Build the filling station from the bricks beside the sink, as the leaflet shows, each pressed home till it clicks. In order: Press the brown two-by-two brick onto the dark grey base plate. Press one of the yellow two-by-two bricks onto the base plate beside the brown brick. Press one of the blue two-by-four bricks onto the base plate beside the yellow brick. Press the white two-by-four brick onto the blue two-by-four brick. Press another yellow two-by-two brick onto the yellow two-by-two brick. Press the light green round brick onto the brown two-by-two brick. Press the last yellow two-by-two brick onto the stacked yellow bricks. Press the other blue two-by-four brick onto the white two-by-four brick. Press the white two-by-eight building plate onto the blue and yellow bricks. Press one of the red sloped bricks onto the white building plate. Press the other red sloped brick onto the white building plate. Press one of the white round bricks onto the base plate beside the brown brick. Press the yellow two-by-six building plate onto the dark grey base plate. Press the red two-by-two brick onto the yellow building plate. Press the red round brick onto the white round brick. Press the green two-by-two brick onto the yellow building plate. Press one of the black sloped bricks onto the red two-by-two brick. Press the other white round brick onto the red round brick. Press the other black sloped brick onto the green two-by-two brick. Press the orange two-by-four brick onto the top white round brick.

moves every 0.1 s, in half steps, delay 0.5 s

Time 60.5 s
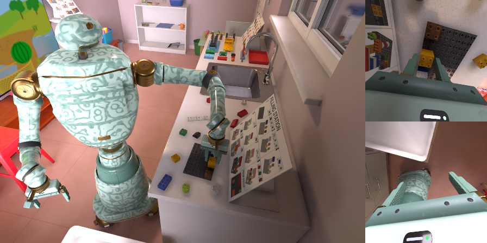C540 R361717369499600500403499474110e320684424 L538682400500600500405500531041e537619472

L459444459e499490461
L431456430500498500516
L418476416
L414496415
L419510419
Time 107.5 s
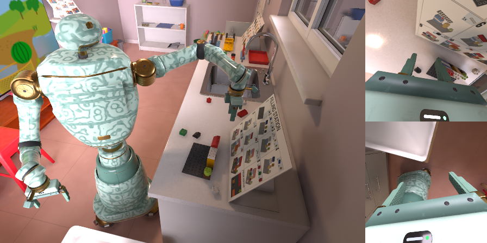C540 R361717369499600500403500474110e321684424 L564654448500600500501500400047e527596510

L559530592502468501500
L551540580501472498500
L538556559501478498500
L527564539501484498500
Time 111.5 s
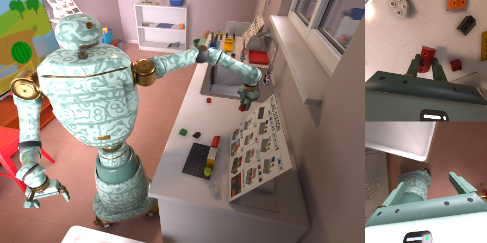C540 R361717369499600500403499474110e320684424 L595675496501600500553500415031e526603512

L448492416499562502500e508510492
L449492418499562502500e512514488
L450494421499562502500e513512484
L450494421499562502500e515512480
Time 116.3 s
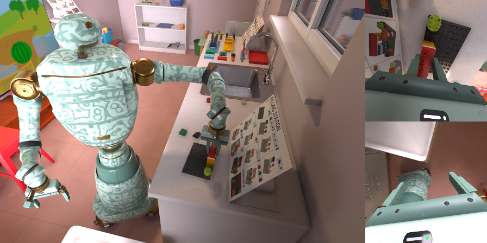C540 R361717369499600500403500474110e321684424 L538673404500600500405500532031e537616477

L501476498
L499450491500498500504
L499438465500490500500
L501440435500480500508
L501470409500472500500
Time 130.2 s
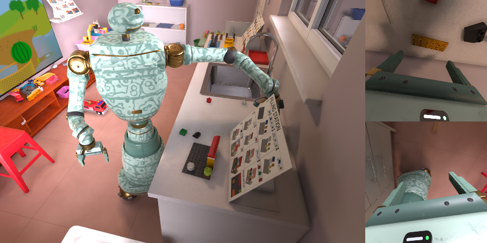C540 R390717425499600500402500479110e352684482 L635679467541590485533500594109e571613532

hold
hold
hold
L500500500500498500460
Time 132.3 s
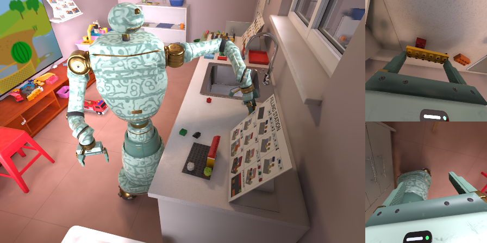C540 R390717425499600500402499479110e352684482 L600669479542590485533500594095e564606555

L413496412500500500500
L415496408
L418496410
L418494410e494530363
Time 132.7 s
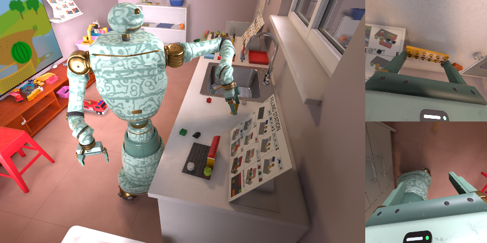C540 R390717425499600500402499479110e352684482 L575664474542590485533500594095e565604555

L418494412
L418494410
L422500416
L425508419
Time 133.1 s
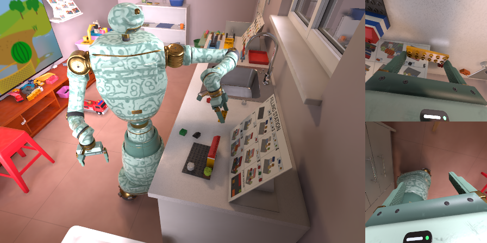C540 R390717425499600500402499479110e352684482 L556663455542590486533500594095e571613528

L437524433497500501500
L453546450
L475560472
L491566490
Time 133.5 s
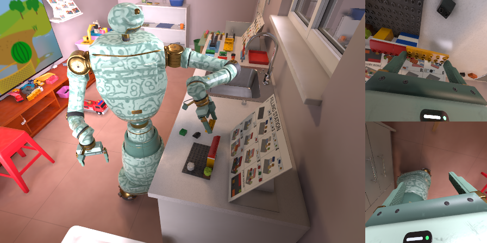C540 R390717425499600500402499479110e352684482 L537663433542590486533499595095e564618492

L498560499
L501546503
L503528503
hold
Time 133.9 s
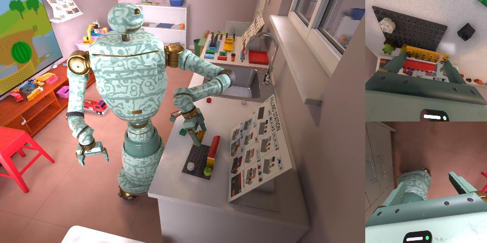C540 R390717425499600500402499479110e352684482 L526670422542590486532500595095e557621479

hold
hold
hold
hold
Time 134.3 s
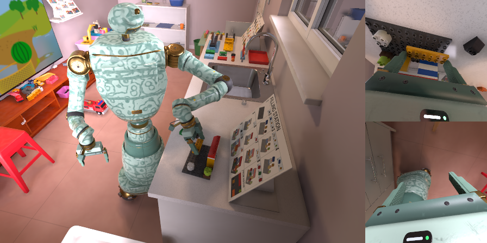C540 R390717425499600500402499479110e352684482 L526681421541590486533500595095e555629479

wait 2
L497508501
L497516501500498500500
L497518501
L497514501
L497512501
L499510502
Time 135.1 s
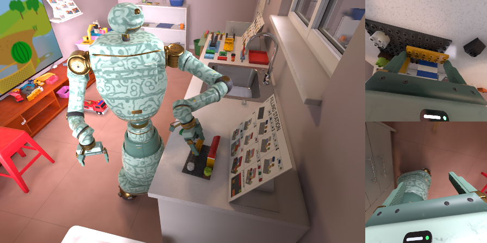C540 R390717425499600500402500479110e352684482 L526682421541590485533500595095e555630480

L499510502
L499510502
hold
hold
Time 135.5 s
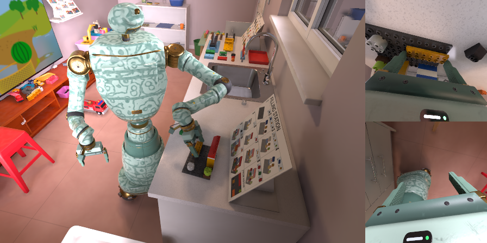C540 R390717425499600500402500479110e352684482 L525685421542590486532500595095e554632479

L499506502
L500502500501500503511
hold
L499496502
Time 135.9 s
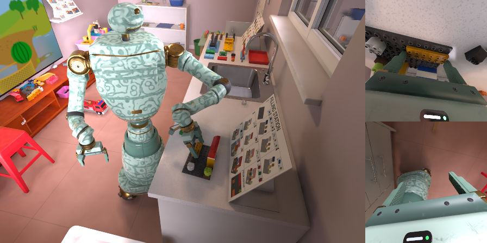C540 R390717425499600500402500479110e352684482 L525687421542590485532500595095e554633480

L497490503503500508500
L495486502506500518500
L493488501511500531500
L491494505515500543500
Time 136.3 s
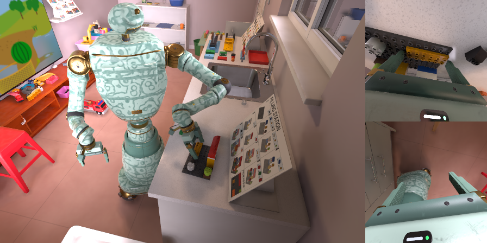C540 R390717425499600500402500479110e352684482 L525687421541590486532500595106e554633480

L488494504515500547500
L488492502512500544460
L492494503506500526460
L498496504502500510460
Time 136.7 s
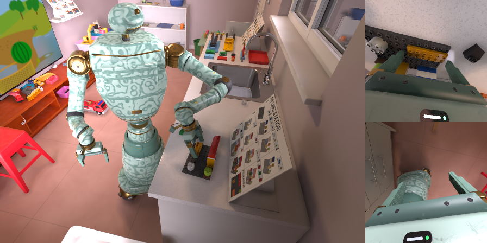C540 R390717425499600500402500479110e352684482 L524685422533594489532500595106e555632480

L500498500502500501460
L500498500501500498460
L500500500500500500480
L500500500
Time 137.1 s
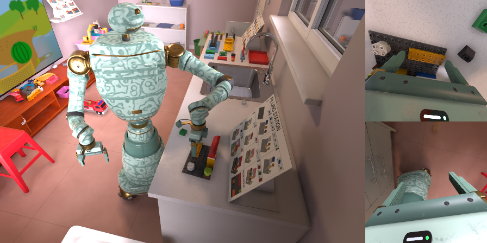C540 R390717425499600500402500479110e352684482 L522684422501600499532501595085e558632484

hold
hold
L499506502
L499512502e497514503
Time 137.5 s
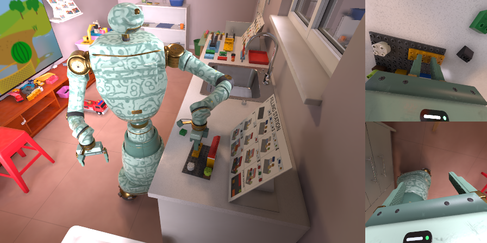C540 R390717425499600500402500479110e352684482 L522684422500600500532500595013e558631485

L500514500
L500516500
L500518500
L502524501
L501532503
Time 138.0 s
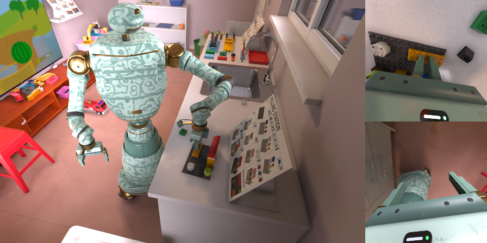C540 R390717425499600500402499479110e352684482 L522685422500600500532500595013e558632485

L501536503
L502536501
hold
hold
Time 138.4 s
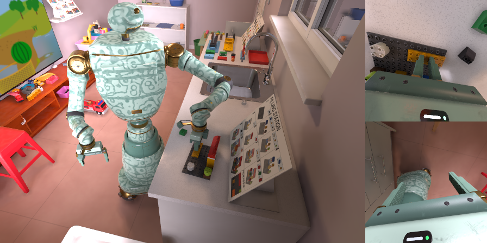C540 R389717425500600500402500479110e352684482 L522686422500600500532500595013e557634485

L501536503
L502540501
hold
hold
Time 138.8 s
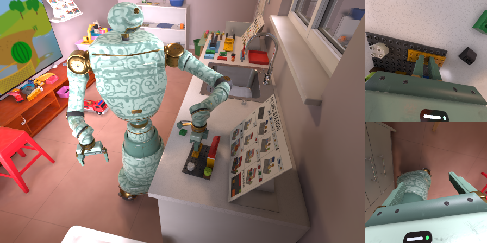C540 R389717425500600500402500479110e352684482 L522686422500600499532500595013e557634485

hold
L504494506500500500500
L510454513500498500504
L530430536497488501500
L552438569497476501511
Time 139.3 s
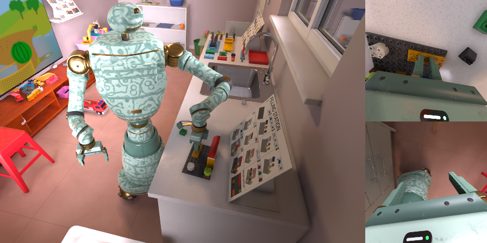C540 R389717425500600500402500479110e352684482 L522686422500600500532500595014e557634485

L568462587500466500500
L575484592502460501508
L576494594502456501500
L577496597502454501508
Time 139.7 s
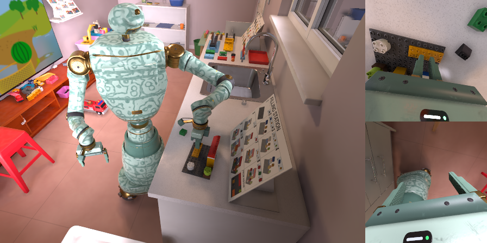C540 R390717424499600501402499479110e352684482 L524680424500600500530500595018e559631486

L575496596501450503500
L576498594502448501509
L576498594502448501500
L576498594502448501507
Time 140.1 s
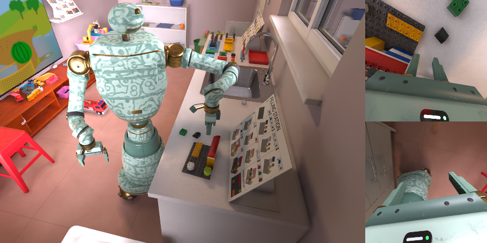C540 R390717425499600500402500479110e352684482 L539673442500600499504501600033e568623505

L576496592500448500500
L582498584500448500500
L595498563502450501500e481478546
L605498533502452501500
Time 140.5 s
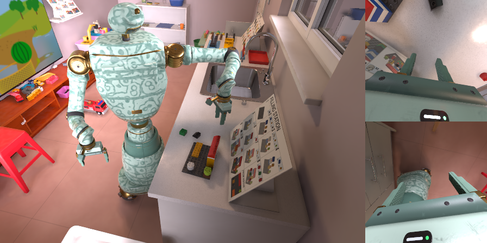C540 R390717425500600500402500479110e352684482 L555673463500600499467501594050e571613530

L607498492500456500500
L602502458501460498500
L591508442503466499500
L578516442501472498500
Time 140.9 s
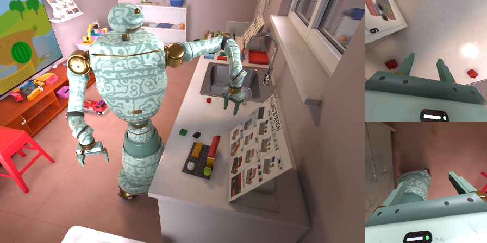C540 R390717425500600500402500479110e352684482 L573672482500600499433501574057e566601550

L549526460499484497500
L524530478499494497500
L509522489501498498500
L500510494
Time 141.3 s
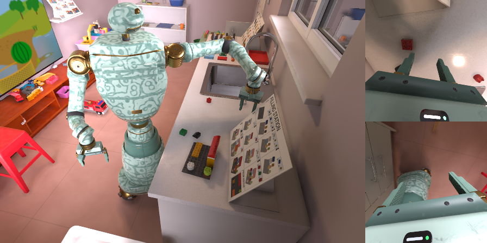C540 R390717425499600500402500479110e352684482 L596672478499600500413500549057e568603546

hold
hold
hold
L500520500498498499490
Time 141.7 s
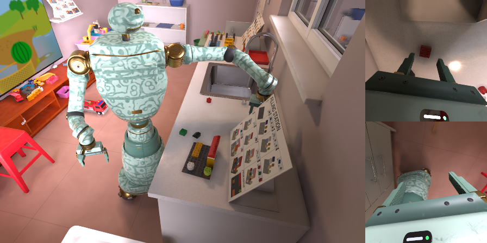C540 R390717425499600500402499479110e352684482 L606677471499600500408499539057e571611534

L501540498
L499544497500498500500
L500536500
L500520500
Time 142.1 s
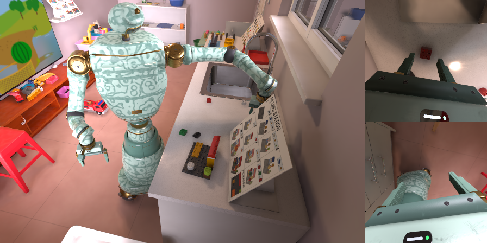C540 R390717425499600500402499479110e352684482 L606678471500600500408500539057e571612533

hold
hold
L500500500
hold
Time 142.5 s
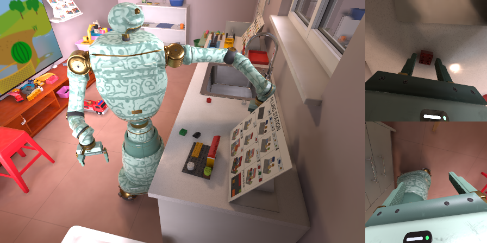C540 R390717425499600500402499479110e352684482 L606686471500600500407500537047e571613532

hold
L498498499500500500460
L497498501500500500460
L499500502500500500460
L502500501500500500490
L500496500500500500490
L495474502500500500490
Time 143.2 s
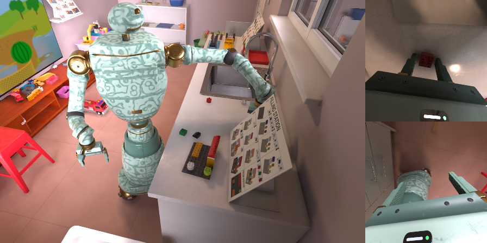C540 R390717425499600500402499479110e352684482 L606688470500600500407500537047e571614531

L487450510500502500500
L461444531500514500500
L433450552500526500500
L412468561499534502500e477452581
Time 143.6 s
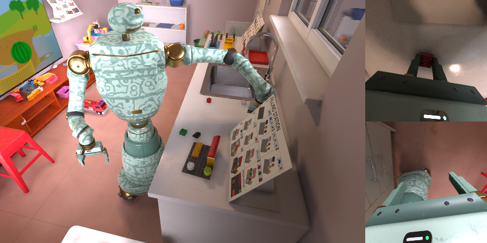C540 R390717425499600500402499479110e352684482 L606688470500600500407500537030e571614531

L398488557501542503500e474462574
L391498528501546503500
L389502495501548503500
L396500459501552503500
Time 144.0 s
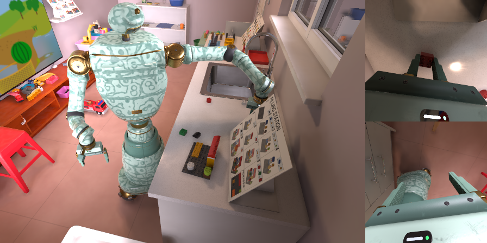C540 R390717425499600500402499479110e352684482 L602679473501600500409501541030e570609537

L405500431502556501500
L415500417502556501500
L418500410500556500500
L422498411498554499500
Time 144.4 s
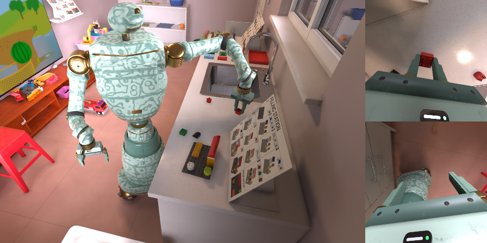C540 R390717425499600500402500479110e352684482 L581675484501600499425501566030e565600552

L420498411498554499500
L420498411500552500500
L422500411500548500500
L425502415498542499500e476538391
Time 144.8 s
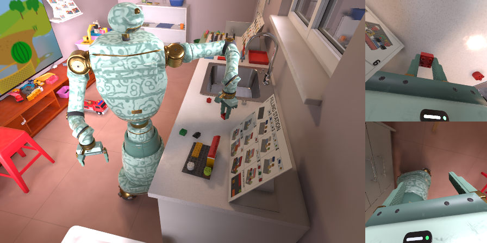C540 R390717425499600500402499479110e352684482 L560675471500600500458500591030e569607541

L429504421498536499500e470526399
L441514434498530499500
L454526449497524501500
L477532473499514502500
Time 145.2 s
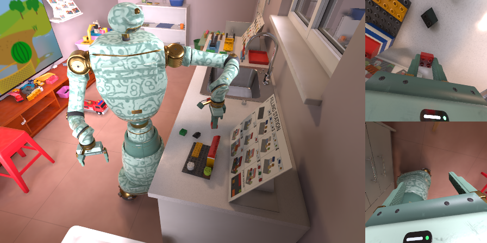C540 R390717425499600500402499479110e352684482 L543675451500600500497500600030e571620517

L492530492
L501518503
hold
hold
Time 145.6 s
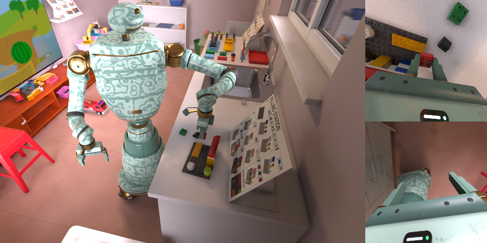C540 R390717425499600500402499479110e352684482 L528677434501600500526499597030e564627495

hold
hold
hold
hold
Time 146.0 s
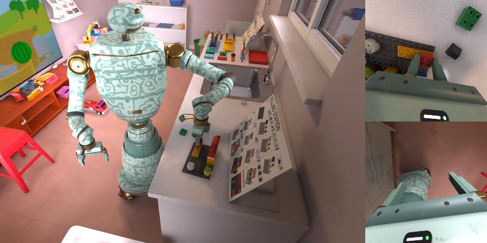C540 R390717425499600500402499479110e352684482 L525683430500600500532500595030e562631492

L499502502
L501504503
L501506503
L499506502
L498510499
L498514499
L500518500
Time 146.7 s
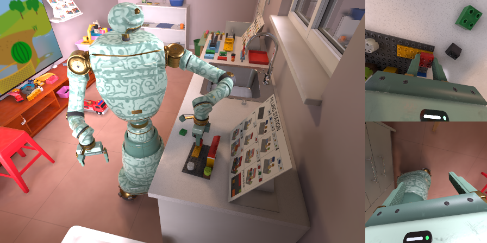C540 R390717425499600500402500479110e352684482 L525683430500600500532500595030e562631492

L500522500500500500500
L499520502
hold
hold
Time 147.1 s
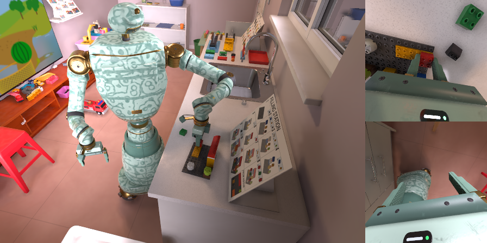C540 R390717425499600500402499479110e352684482 L525684431500600500532500595030e562632492

L499510502
L499502502502500501511
L499500502
hold
